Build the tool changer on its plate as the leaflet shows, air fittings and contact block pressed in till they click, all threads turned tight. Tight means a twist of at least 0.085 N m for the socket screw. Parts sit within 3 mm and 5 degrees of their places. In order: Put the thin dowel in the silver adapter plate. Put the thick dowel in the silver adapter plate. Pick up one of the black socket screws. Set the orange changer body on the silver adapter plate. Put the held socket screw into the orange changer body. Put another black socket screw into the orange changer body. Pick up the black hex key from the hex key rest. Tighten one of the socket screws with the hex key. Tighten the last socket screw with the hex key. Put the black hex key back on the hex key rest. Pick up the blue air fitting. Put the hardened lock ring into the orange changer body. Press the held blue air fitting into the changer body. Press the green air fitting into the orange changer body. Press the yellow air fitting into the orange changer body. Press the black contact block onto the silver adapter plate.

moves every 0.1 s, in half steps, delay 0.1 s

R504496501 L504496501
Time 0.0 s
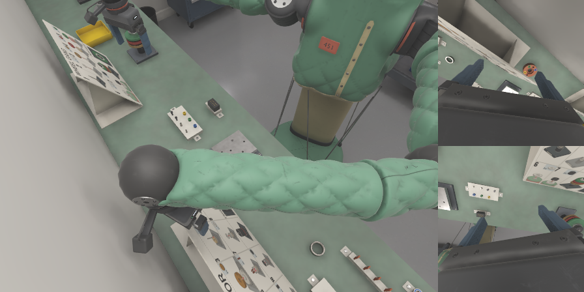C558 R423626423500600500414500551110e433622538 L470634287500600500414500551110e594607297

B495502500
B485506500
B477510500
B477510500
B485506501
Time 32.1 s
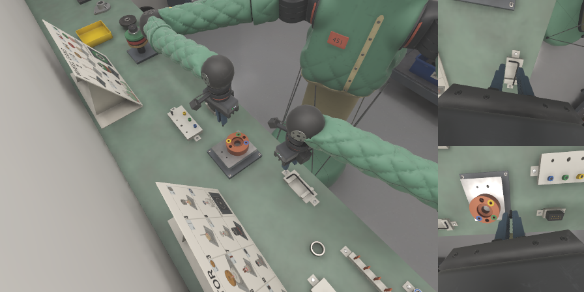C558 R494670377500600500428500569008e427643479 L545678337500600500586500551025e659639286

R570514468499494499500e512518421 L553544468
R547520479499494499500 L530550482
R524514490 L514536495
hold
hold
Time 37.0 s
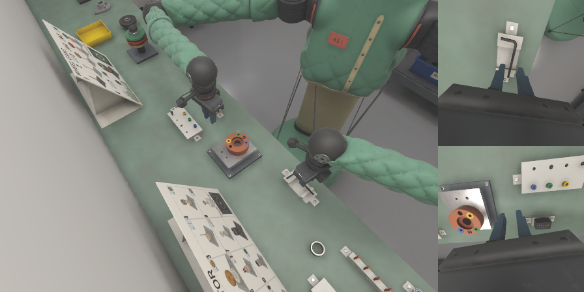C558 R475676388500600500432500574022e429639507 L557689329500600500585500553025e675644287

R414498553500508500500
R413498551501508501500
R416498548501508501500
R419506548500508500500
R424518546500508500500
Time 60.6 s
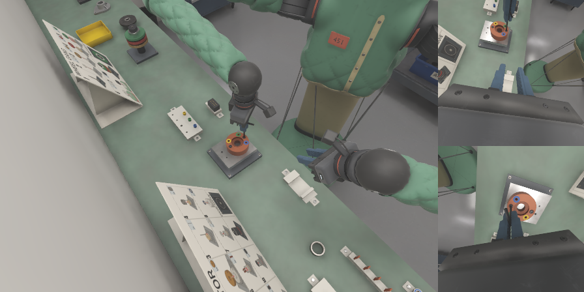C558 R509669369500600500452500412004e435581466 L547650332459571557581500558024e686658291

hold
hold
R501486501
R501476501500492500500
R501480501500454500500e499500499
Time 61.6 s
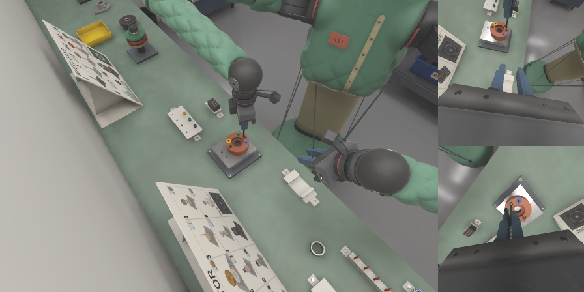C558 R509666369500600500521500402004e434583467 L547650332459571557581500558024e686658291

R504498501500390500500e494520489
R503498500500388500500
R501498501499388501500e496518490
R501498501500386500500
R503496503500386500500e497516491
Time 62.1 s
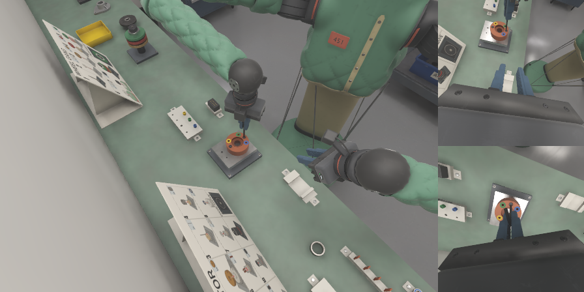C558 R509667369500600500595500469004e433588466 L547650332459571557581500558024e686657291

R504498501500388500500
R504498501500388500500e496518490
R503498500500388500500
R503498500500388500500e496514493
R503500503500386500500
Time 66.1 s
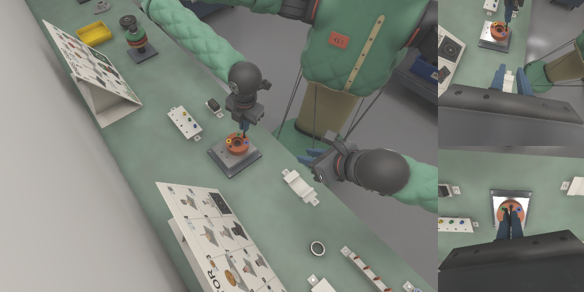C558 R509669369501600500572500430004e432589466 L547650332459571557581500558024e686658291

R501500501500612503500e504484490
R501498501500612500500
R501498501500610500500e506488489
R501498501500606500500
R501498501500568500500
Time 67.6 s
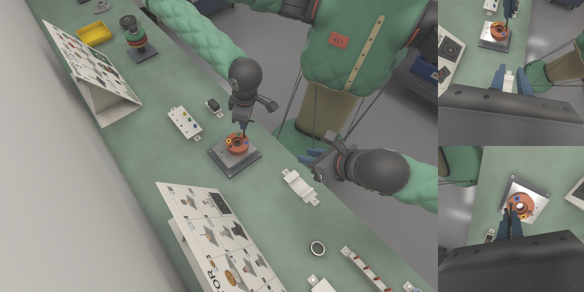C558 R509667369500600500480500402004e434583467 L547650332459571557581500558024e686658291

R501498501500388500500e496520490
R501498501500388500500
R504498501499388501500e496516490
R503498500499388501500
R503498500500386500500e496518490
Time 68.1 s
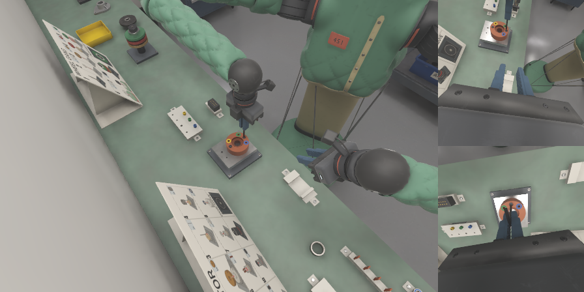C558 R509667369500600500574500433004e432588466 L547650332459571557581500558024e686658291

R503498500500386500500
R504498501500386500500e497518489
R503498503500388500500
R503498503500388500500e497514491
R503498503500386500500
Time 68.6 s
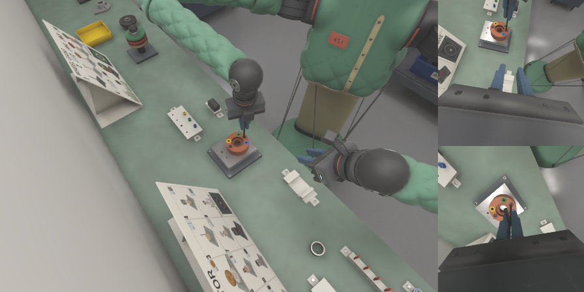C558 R509667369500600500591500541004e431593466 L547650332459571557581500558024e686658291

R503496500500386500500e499516487
R503498500500388500500
R501498501500388500500e499514490
R503498503500388500500
R503498503500388500500e500514489
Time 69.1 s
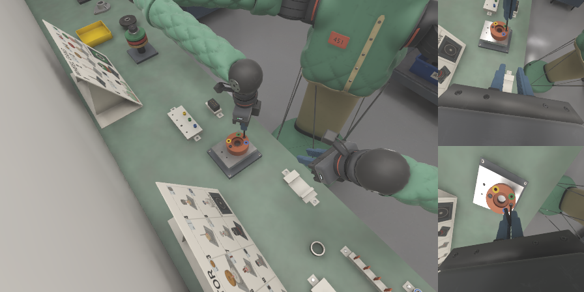C558 R509667369500600500519500598004e430596466 L547650332459571557581500558024e686657291

R503500503500390500500
R501498501499390501500e499512493
R501498501499390501500
R501496501500394500500e500514489
R501498501501394501500
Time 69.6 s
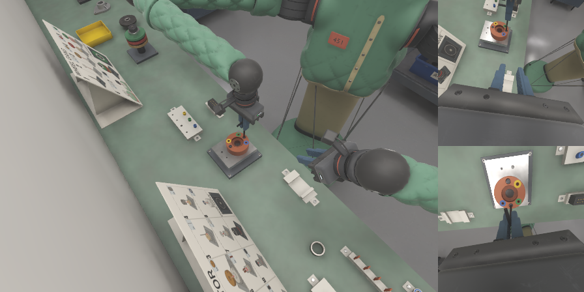C558 R509667369500600499419500559004e430600466 L547650332459571557581500558024e686658291

R501498501501394501500e497510491
R501500501500418500500
R501500501500460500500
R503504503
R504510501
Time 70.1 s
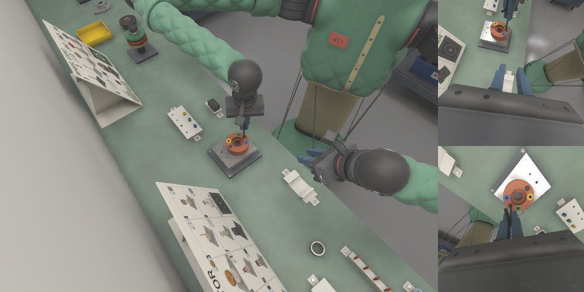C558 R509668369500600500400500496004e429601466 L547650332459571557581500558024e686658291

R503510500500524500500
R501504501500566500500e503500489
R501498501500598500500
R503498500499606501500e502490493
R503500500500608500500
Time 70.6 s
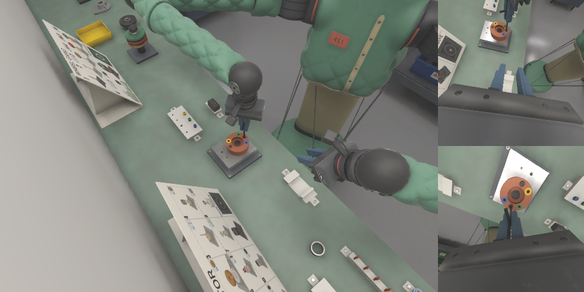C558 R509669369500600500407500536004e429601466 L547650332459571557581500558024e686658291

R503498500500606500500e502492493
R503498500500608500500
R503498500499608501500e503494489
R503498500499610501500
R501498501499614501500e503492492
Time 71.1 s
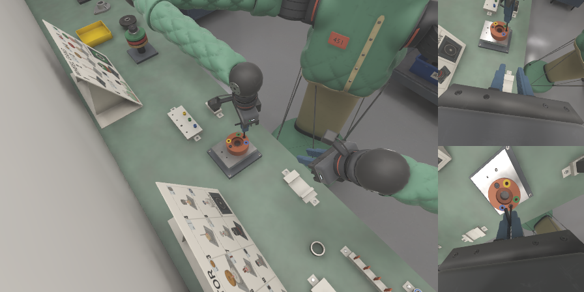C558 R510670369500600500492500600004e430598465 L547650332459571557581500558024e686657291

R500498500499610499500
R500498500499610499500e504492493
R501500499500614500500
R503500500500612503500e504488487
R503498500499610501500
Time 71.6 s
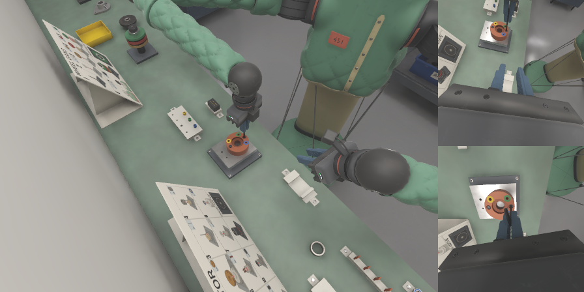C558 R509670369501600501582499557004e431595465 L547650332459571557581500558024e686658291

R500498500499614501500e503488494
R500498500500612500500
R500498500499612501500
R501500501499614501500e506492489
R501498501499612501500
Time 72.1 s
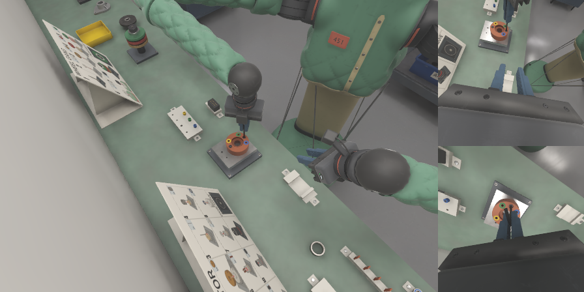C558 R509670369501600500590500457004e431592466 L547650332459571557581500558024e686658291

R501498501499614501500e506484492
R500498500500614500500
R500498500501610501500
R501498501500612503500e504488487
R501498501499614501500
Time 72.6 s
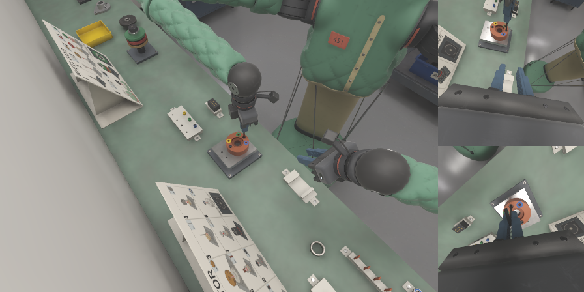C558 R509670369501600501518500402004e432589466 L547650332459571557581500558024e686658291

R501500501499602501500e504490490
R501498501500566500500
hold
hold
R501498501499500501500
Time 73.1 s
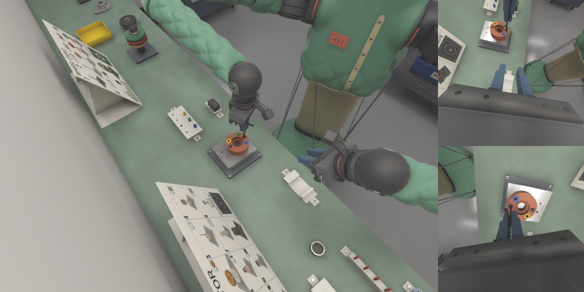C558 R509670369500600500449500414004e433586466 L547650332459571557581500558024e686658291

hold
hold
R501486501
R501476501500492500500
R501480501500454500500e503500492
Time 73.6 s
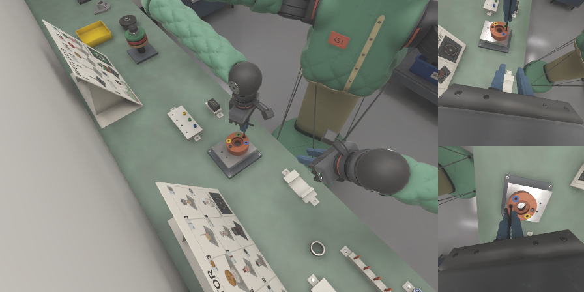C558 R509669369500600500449500414004e433586466 L547650332459571557581500558024e686658291

R501492501501412501500e497506491
R503496500500390503500e496516487
R501498499500388500500
R503498500500386500500e496518490
R501498501500390500500
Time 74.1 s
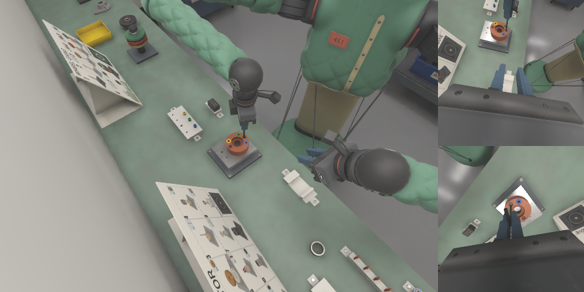C558 R509667369500600500523500403004e432588466 L547650332459571557581500558024e686658291

R504498501500386500500e496516490
R504498501500386500500
R503498500500388500500e496516490
R503498500500386500500
R503498500500388500500e496514493
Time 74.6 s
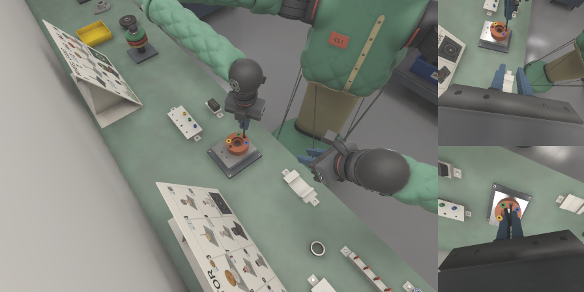C558 R509667369500600500596500471004e431592466 L547650332459571557581500558024e686658291

R503498503500388500500
R503498503500388500500e497516491
R504498501500388500500
R503498500500388500500e496514493
R501498501500388500500
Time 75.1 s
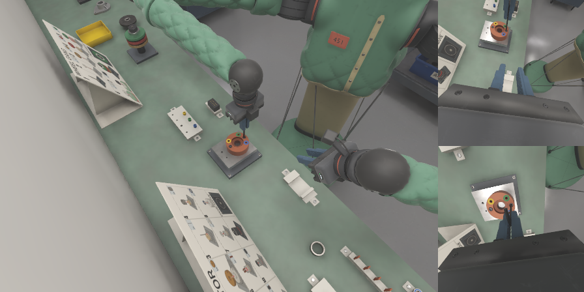C558 R509667369500600500573500569004e431595466 L547650332459571557581500558024e686657291

R503498503500390500500e499516490
R503498503500388500500
R501498501500392500500e497512494
R501498501500392500500
R503498503500394500500e499512493
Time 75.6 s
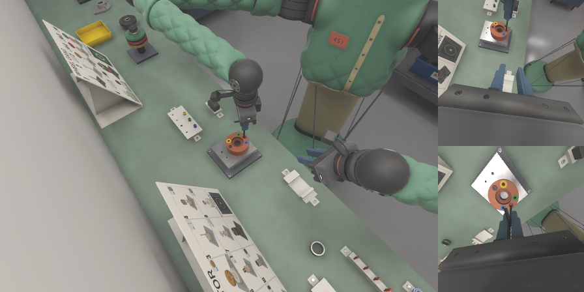C558 R509667369500600500477500597004e430599466 L547650332459571557581500558024e686658291

R503498503500392500500
R501498501500394500500e500512489
R501498501500392500500
R501498501499396501500e499512493
R501500501499412501500
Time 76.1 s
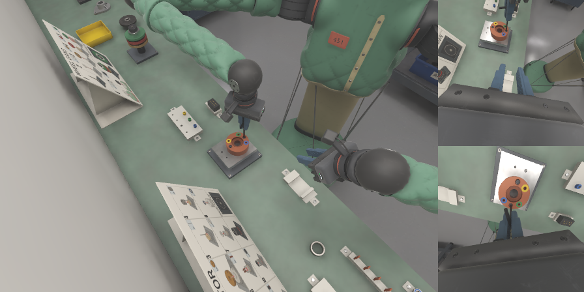C558 R509668369500600500406500534004e429601466 L547650332459571557581500558024e686657291

R503500500501456501500
R503504500
R503508500
R501508501499520499500
R501504501499562501500e499500496
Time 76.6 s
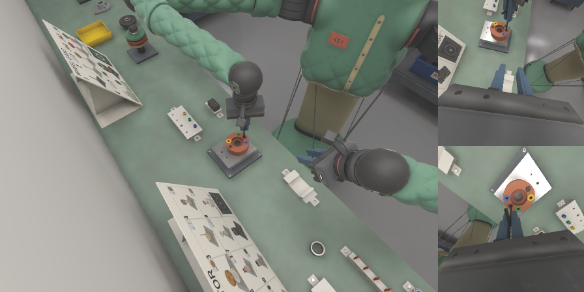C558 R509669369500600500400500496004e429604466 L547650332459571557581500558024e686658291

R501500501499594501500
R503500500500608500500e504494487
R503500500500610500500
R503500500500608500500e502490493
R503500500500608500500
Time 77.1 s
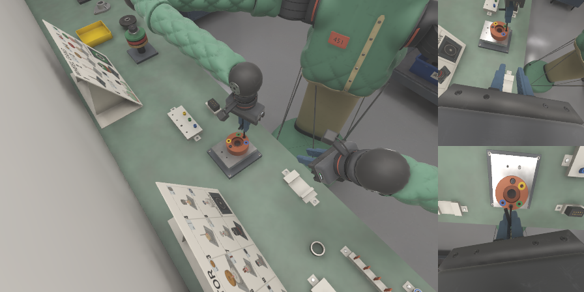C558 R509670369500600500426500568004e429602465 L547650332459571557581500558024e686658291

R501498501499606501500
R501498501499608501500e502496493
R501498501500608500500
R501498499500608500500e502490493
R501498499499610501500
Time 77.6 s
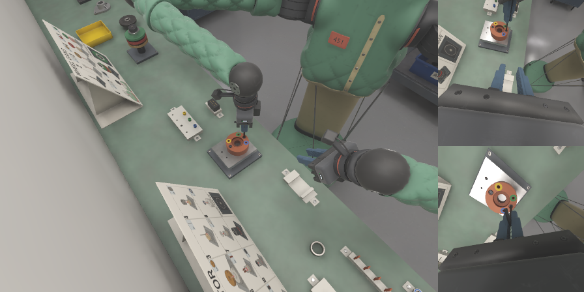C558 R509670369500600500518500598004e430599466 L547650332459571557581500558024e686657291

R501498501499610501500e504494490
R501498501499610501500
R500498500500614500500e503490492
R500498500500614500500
R501498501499612501500e506490489
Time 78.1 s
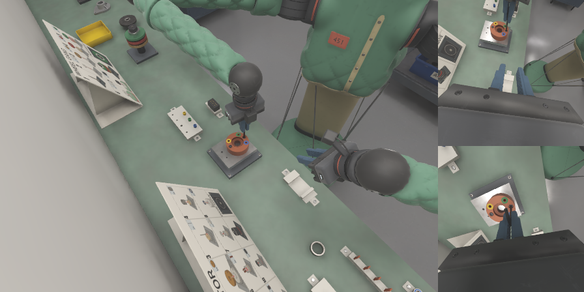C558 R509670369501600500594499535004e430596466 L547650332459571557581500558024e686658291

R501498501499612501500
R500498500499612501500e504490490
R500498500500612500500
R501498501501612501500e504490487
R501498501500612503500
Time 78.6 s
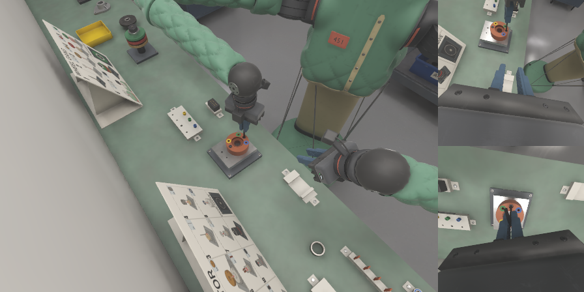C558 R509670369501600500569499428004e431593466 L547650332459571557581500558024e686658291

R501498501499612501500e504488493
R501498501500610500500
R501498501500610500500e504490490
R501498501500608500500
R501498501499582501500
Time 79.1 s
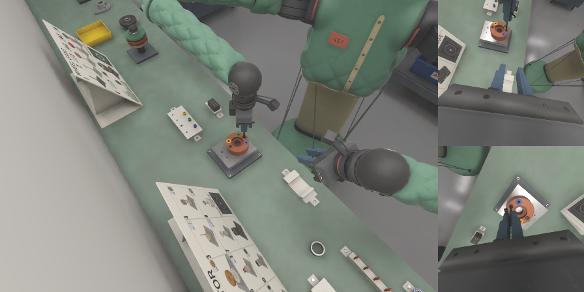C558 R509670369500600500483500401004e432590466 L547650332459571557581500558024e686658291

R501498501500538503500
hold
R500498500500500500500
hold
R501490501
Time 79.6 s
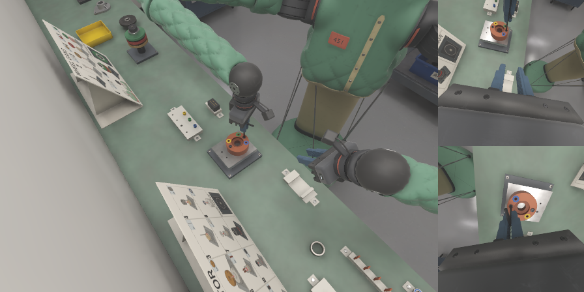C558 R509670369500600500449500414004e432589466 L547650332459571557581500558024e686658291

R501480501e504488493
R501478501499470501500e503492494
R503486500500426500500e500506492
R503494500500398500500e497518489
R501498501500388500500
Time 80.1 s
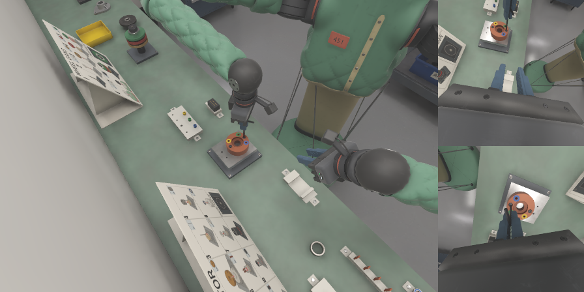C558 R509667369500600500472500404004e432588467 L547650332459571557581500558024e686658291

R501498501500386500500e496518490
R503500500500388500500
R504498501499386501500e499512490
R504498501499390501500
R503496500500386500500
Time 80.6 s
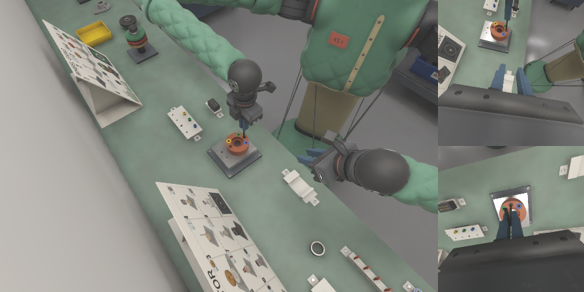C558 R509667369500600500569500428004e431592466 L547650332459571557581500558024e686658291

R503498500500386500500e497518489
R503498500500388500500
R503498503500386500500e499514490
R503498503500388500500
R503498503499386501500e499516490
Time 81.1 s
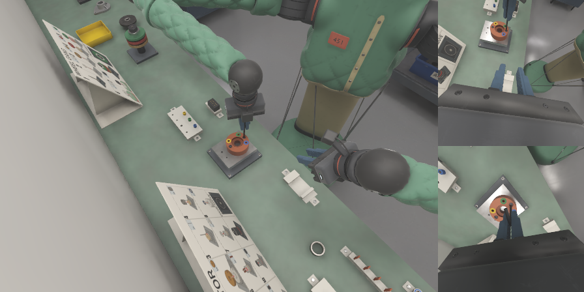C558 R509667369500600500597500525004e431596466 L547650332459571557581500558024e686658291

R501498501500388500500
R503498500500390500500e499512490
R504498501500390500500
R503498503500390500500e499510493
R503498503500394500500
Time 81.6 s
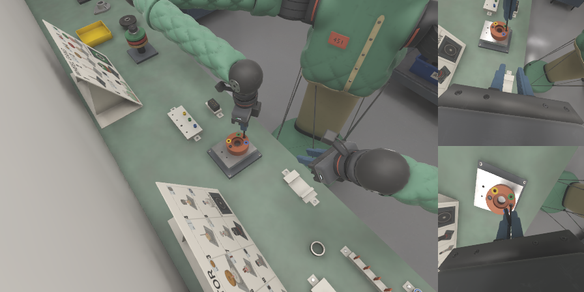C558 R509667369500600500526500597004e430599466 L547650332459571557581500558024e686658291

R501498501500392500500
R501498501500392500500e500516489
R501498501500392500500
R503498503499394501500e500510492
R501498501499394501500
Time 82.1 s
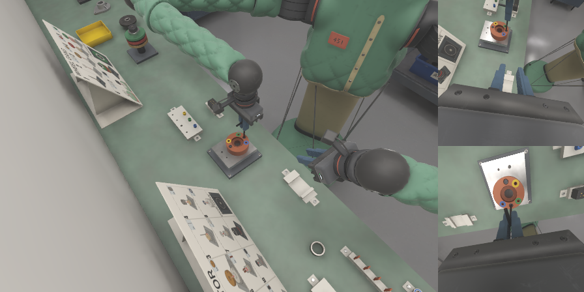C558 R509668369500600500425500566004e429603466 L547650332459571557581500558024e686658291

R501496501501394501500e499510490
R501498501501402501500
R503500500500438500500
R501504501500478500500
R501508501
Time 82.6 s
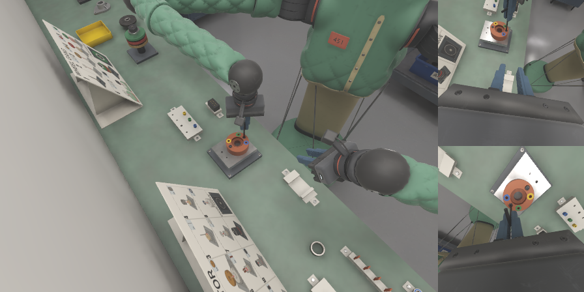C558 R509668369500600500400500495004e429605466 L547650332459571557581500558024e686658291

R501510501500508500500
R503506500500546500500e502498490
R503500500500588500500
R503498500499608501500e502492493
R503498500499612501500
